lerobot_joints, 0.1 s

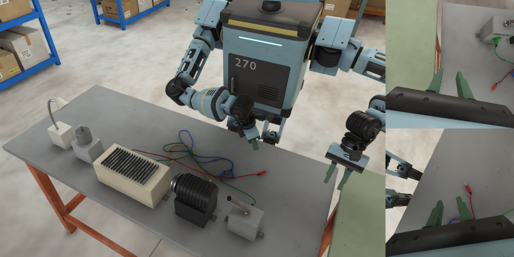R joints 66 6 -75 99 72 -90 -44, 304 94 116, -22 27 -94, 77 64 0, 32. L joints 72 83 -73 122 68 -61 32, 415 398 174, 41 -7 -91, -18 -98 -1, 32. Torso joints 509. Base. Camera 1132 284 911, -65 -38 -66, -49 87 -1
{"right_j1.pos": 65.8, "right_j2.pos": 6.3, "right_j3.pos": -74.9, "right_j4.pos": 99.0, "right_j5.pos": 71.8, "right_j6.pos": -89.7, "right_j7.pos": -43.7, "right_grip.pos": 29, "left_j1.pos": 71.8, "left_j2.pos": 83.5, "left_j3.pos": -73.2, "left_j4.pos": 122.2, "left_j5.pos": 68.3, "left_j6.pos": -61.5, "left_j7.pos": 32.4, "left_grip.pos": 29, "t1.pos": 509.0, "forward.pos": 0.0, "left.pos": 0.0, "turn_left.pos": 0.0}

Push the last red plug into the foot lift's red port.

{"right_j1.pos": 65.9, "right_j2.pos": 5.0, "right_j3.pos": -75.4, "right_j4.pos": 96.1, "right_j5.pos": 71.9, "right_j6.pos": -89.1, "right_j7.pos": -46.7, "right_grip.pos": 29, "left_j1.pos": 71.8, "left_j2.pos": 83.5, "left_j3.pos": -73.2, "left_j4.pos": 122.1, "left_j5.pos": 68.3, "left_j6.pos": -61.4, "left_j7.pos": 32.3, "left_grip.pos": 29, "t1.pos": 509.0, "forward.pos": 0.0, "left.pos": -0.2, "turn_left.pos": 0.0}
